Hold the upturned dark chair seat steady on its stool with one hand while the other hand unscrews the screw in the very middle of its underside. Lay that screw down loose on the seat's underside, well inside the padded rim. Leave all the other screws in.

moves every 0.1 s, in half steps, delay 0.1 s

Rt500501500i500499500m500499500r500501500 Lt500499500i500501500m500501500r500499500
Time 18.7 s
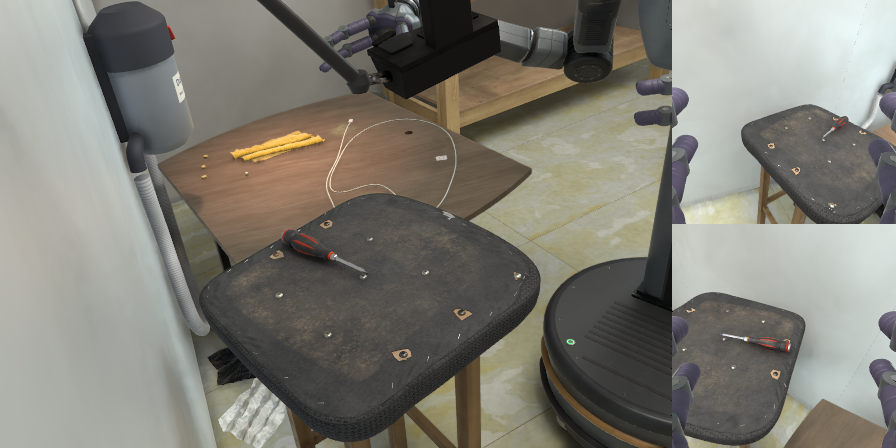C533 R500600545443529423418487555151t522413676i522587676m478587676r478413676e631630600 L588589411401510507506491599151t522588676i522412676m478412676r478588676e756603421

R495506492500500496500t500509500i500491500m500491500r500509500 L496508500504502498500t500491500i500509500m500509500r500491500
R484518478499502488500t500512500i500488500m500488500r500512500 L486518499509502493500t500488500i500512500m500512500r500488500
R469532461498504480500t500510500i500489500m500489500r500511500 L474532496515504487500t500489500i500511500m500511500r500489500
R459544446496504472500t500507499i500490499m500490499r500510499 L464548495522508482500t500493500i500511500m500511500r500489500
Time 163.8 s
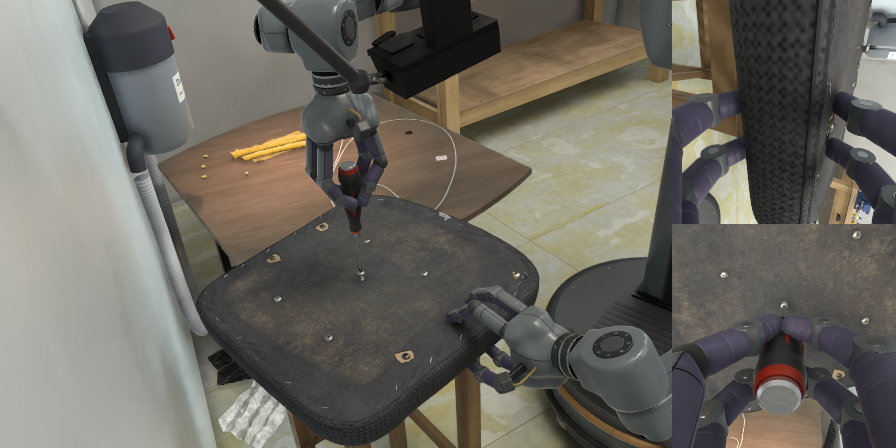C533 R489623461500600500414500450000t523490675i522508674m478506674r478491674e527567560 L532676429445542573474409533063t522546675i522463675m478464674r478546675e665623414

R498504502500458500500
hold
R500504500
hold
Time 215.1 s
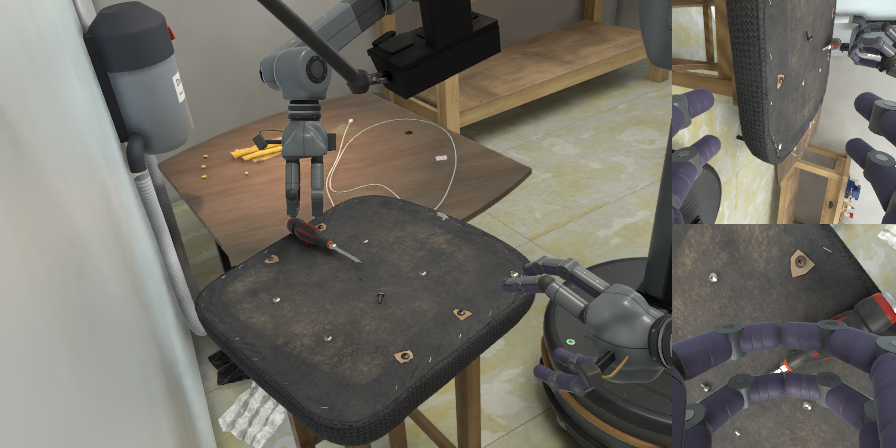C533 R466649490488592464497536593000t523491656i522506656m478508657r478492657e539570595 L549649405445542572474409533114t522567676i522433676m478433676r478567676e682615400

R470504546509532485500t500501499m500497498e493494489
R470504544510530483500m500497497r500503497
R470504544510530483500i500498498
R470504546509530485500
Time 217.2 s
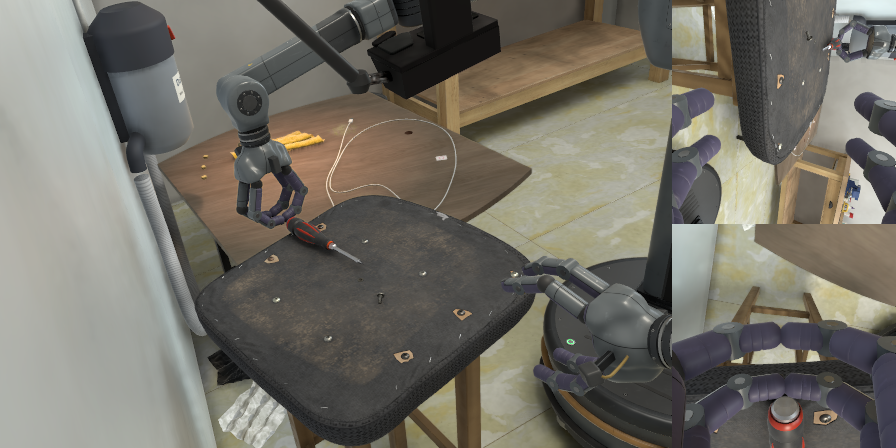C533 R448667517507599492577500564000t523490656i522506656m478508656r478492656e532578576 L549649405445542572474409533114t522567676i522433676m478433676r478567676e682615400

R512500483t500501499
R514500479
R514500479r500502499
R512500481
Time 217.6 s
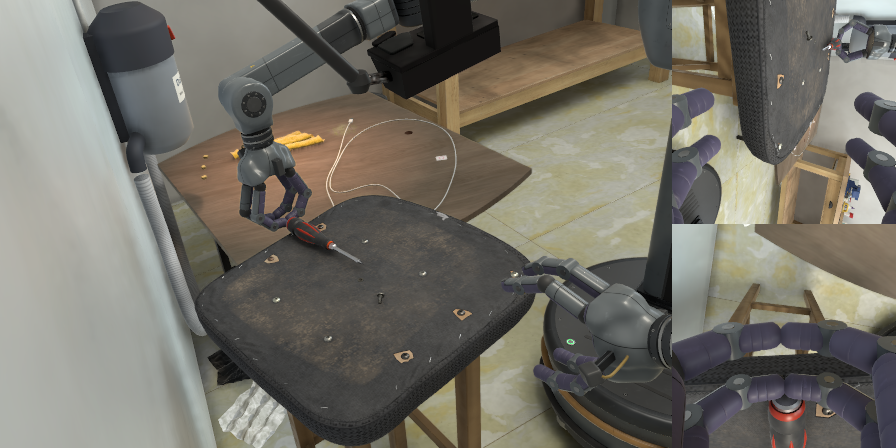C533 R450667514506599492577500564000t523490656i522506656m478508655r478492655e532578577 L549649405445542572474409533114t522567676i522433676m478433676r478567676e682615400

R512500479
R510498479
R508498483
R507500489
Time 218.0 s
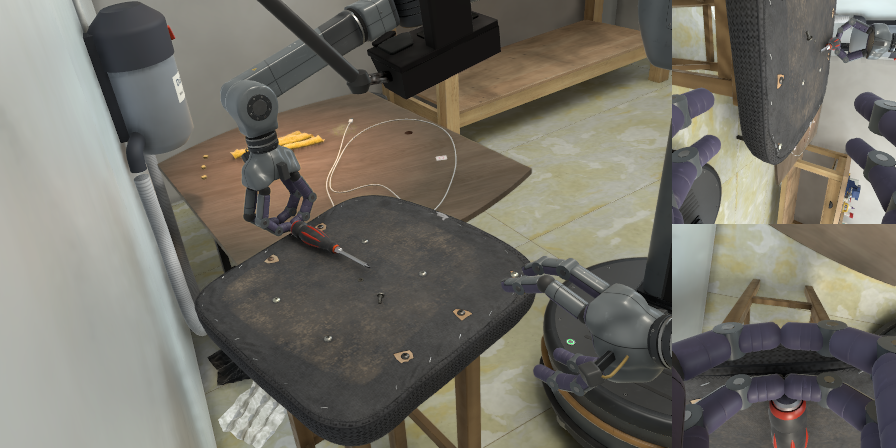C533 R453667509506599492577500564000t523490656i522506656m478508655r478492655e532578576 L549649405445542572474409533114t522567676i522433676m478433676r478567676e682615400

R505500494
hold
hold
R495492506t500497502i500502502m500503503r500498503
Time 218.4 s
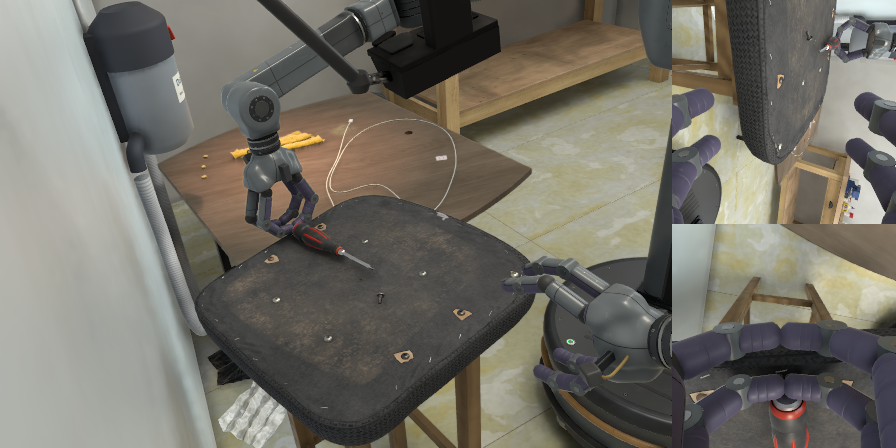C533 R454667508506599492577500564000t523490656i522506656m478508655r478492655e532578576 L549649405445542572474409533114t522567676i522433676m478433676r478567676e682615400

R493482515t500482513i500521513m500518511r500483511
R496464528495500506500t500463518i500540517m500542519r500458519
R505446537489500513500t500457515i500545514m500547516r500453516
R518430544484502519500i500535507m500535508r500465508
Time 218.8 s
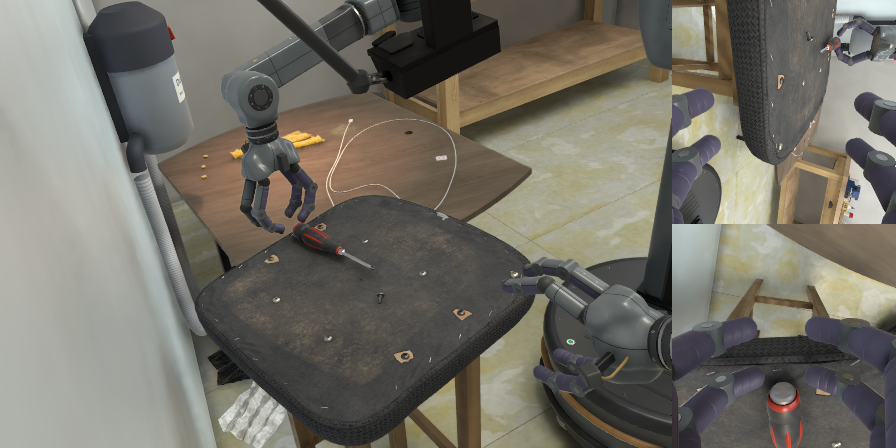C533 R453662512503599490576504564053t523462672i522534671m478536672r478463672e533576579 L549650405446542573474409533114t522567676i522433676m478433676r478567676e682615400

R528418547480500520500e554452615
R532416545480500522500i500507501m500505500r500495500e565442610
R533416541480500522500t499498500e568424596
R529430533482500519500e562424570
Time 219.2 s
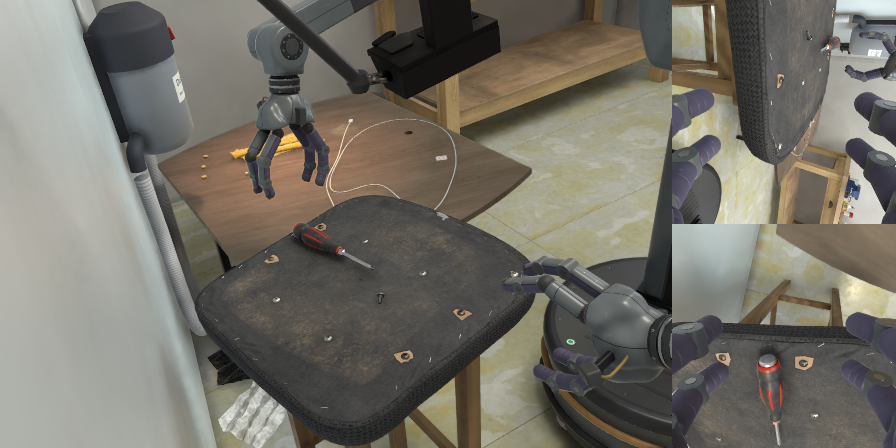C533 R458644521486596476574526562100t523441676i522560676m478561676r478439676e544565603 L549649405446542573474409533114t522567676i522433676m478433676r478567676e682616400

R522448526487500513500t500499500r500501500 L500500500
R513474515492498505500m500499500
Ri500499500
hold
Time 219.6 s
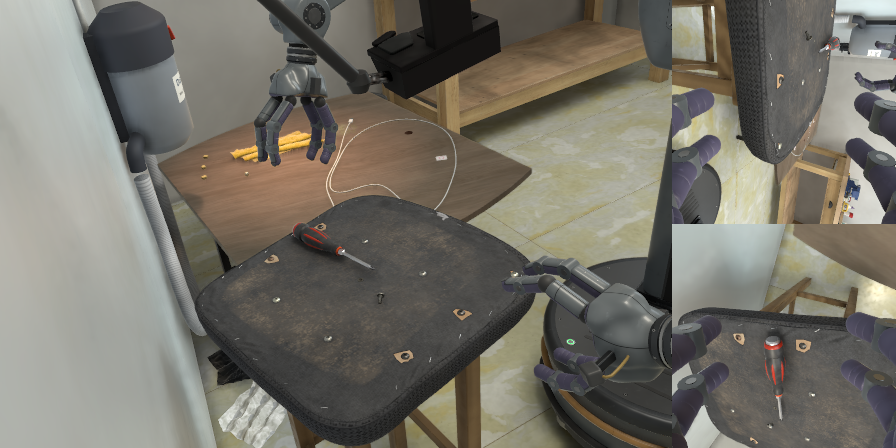C533 R462634526478592468571538560101t522440676i522560676m478560676r478440676e554552615 L549649405445542572474409533114t522567676i522433676m478433676r478567676e682615400

R498500500500500500500
hold
hold
hold
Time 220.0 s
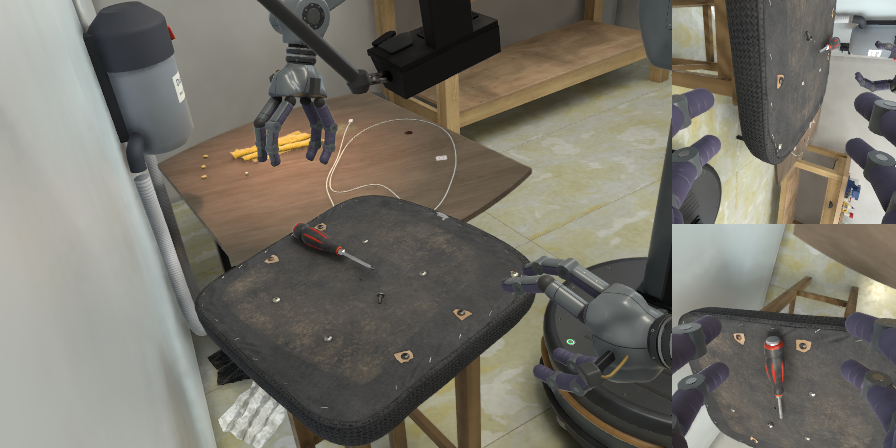C533 R461634526478592468571538560100t522440676i522560676m478560676r478440676e554552615 L549649405445542573474409533114t522567676i522433676m478433676r478567676e682615400

hold
hold
hold
hold
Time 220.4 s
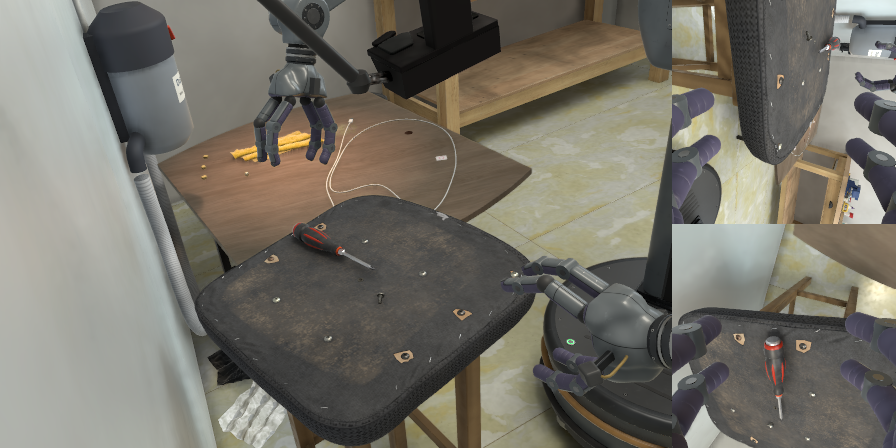C533 R461634526478592468571538560100t522440676i522560676m478560676r478440676e554552615 L549649405446542573474409533114t522567676i522433676m478433676r478567676e682615400

hold
hold
hold
hold
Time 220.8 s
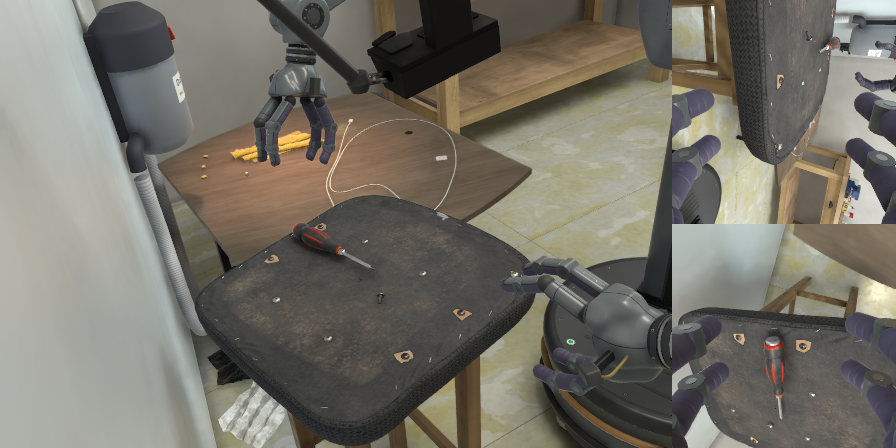C533 R461634526478592468571538560100t522440676i522560676m478560676r478440676e554552615 L549649405445542573474409533114t522567676i522433676m478433676r478567676e682615400

done
